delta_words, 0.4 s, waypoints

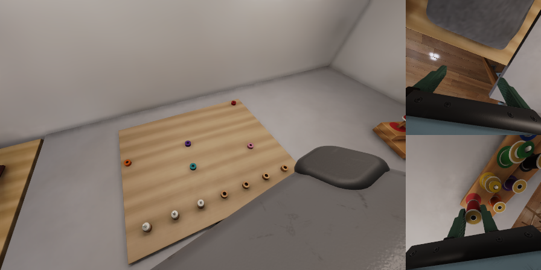R 662 304 353, 0 100 0, 79 0 -62, 31. L -545 239 -147, 0 100 0, 87 0 50, 110. Base. Head -30 50. Camera 420, 0 77 64, 100 0 0

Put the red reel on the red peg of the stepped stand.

R down 29 near 1 close 30 B500500500 E500500
